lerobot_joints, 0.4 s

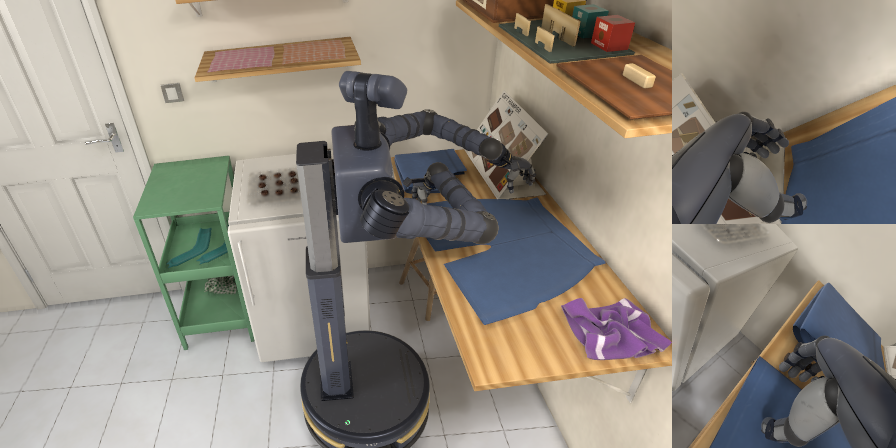R joints 65 -11 -93 94 63 -56 5, 261 264 31, 0 1 -100, -19 98 1, 59, tips 15 10 124, 21 84 126, 4 84 125, -12 85 122, -26 84 111. L joints 73 44 -79 108 32 -86 83, 605 200 120, 17 5 -98, -93 -32 -17, 60, tips 15 -9 124, 21 -84 126, 4 -84 125, -12 -85 122, -26 -84 111. Torso joints 740. Base. Camera -54 -1277 1103, 0 81 -59, 100 -5 -7
{"right_j1.pos": 64.8, "right_j2.pos": -11.1, "right_j3.pos": -93.0, "right_j4.pos": 94.0, "right_j5.pos": 62.6, "right_j6.pos": -56.1, "right_j7.pos": 5.0, "right_grip.pos": 62, "right_thumb_x.pos": 14.6, "right_thumb_y.pos": 9.8, "right_thumb_z.pos": 124.3, "right_index_x.pos": 21.0, "right_index_y.pos": 84.2, "right_index_z.pos": 125.6, "right_middle_x.pos": 4.1, "right_middle_y.pos": 84.0, "right_middle_z.pos": 125.4, "right_ring_x.pos": -12.4, "right_ring_y.pos": 85.2, "right_ring_z.pos": 121.7, "right_little_x.pos": -26.4, "right_little_y.pos": 83.6, "right_little_z.pos": 110.7, "left_j1.pos": 73.4, "left_j2.pos": 43.6, "left_j3.pos": -79.2, "left_j4.pos": 108.1, "left_j5.pos": 32.0, "left_j6.pos": -85.8, "left_j7.pos": 82.6, "left_grip.pos": 62, "left_thumb_x.pos": 14.7, "left_thumb_y.pos": -9.3, "left_thumb_z.pos": 124.3, "left_index_x.pos": 21.0, "left_index_y.pos": -84.2, "left_index_z.pos": 125.6, "left_middle_x.pos": 4.1, "left_middle_y.pos": -84.0, "left_middle_z.pos": 125.4, "left_ring_x.pos": -12.4, "left_ring_y.pos": -85.2, "left_ring_z.pos": 121.6, "left_little_x.pos": -26.4, "left_little_y.pos": -83.6, "left_little_z.pos": 110.7, "t1.pos": 740.4, "forward.pos": 0.0, "left.pos": 0.0, "turn_left.pos": 0.0}

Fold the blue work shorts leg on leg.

{"right_j1.pos": 64.7, "right_j2.pos": -11.0, "right_j3.pos": -93.1, "right_j4.pos": 94.3, "right_j5.pos": 62.0, "right_j6.pos": -55.7, "right_j7.pos": 5.2, "right_grip.pos": 62, "right_thumb_x.pos": 14.7, "right_thumb_y.pos": 9.7, "right_thumb_z.pos": 124.3, "right_index_x.pos": 20.9, "right_index_y.pos": 84.4, "right_index_z.pos": 125.7, "right_middle_x.pos": 4.1, "right_middle_y.pos": 84.2, "right_middle_z.pos": 125.4, "right_ring_x.pos": -12.5, "right_ring_y.pos": 85.0, "right_ring_z.pos": 121.7, "right_little_x.pos": -27.3, "right_little_y.pos": 86.6, "right_little_z.pos": 109.0, "left_j1.pos": 72.5, "left_j2.pos": 36.9, "left_j3.pos": -78.5, "left_j4.pos": 100.6, "left_j5.pos": 30.0, "left_j6.pos": -96.0, "left_j7.pos": 95.5, "left_grip.pos": 63, "left_thumb_x.pos": 14.7, "left_thumb_y.pos": -8.9, "left_thumb_z.pos": 124.2, "left_index_x.pos": 20.9, "left_index_y.pos": -84.4, "left_index_z.pos": 125.6, "left_middle_x.pos": 4.1, "left_middle_y.pos": -84.1, "left_middle_z.pos": 125.3, "left_ring_x.pos": -12.4, "left_ring_y.pos": -85.0, "left_ring_z.pos": 121.6, "left_little_x.pos": -27.3, "left_little_y.pos": -86.6, "left_little_z.pos": 109.0, "t1.pos": 739.8, "forward.pos": 0.0, "left.pos": 0.0, "turn_left.pos": 0.0}
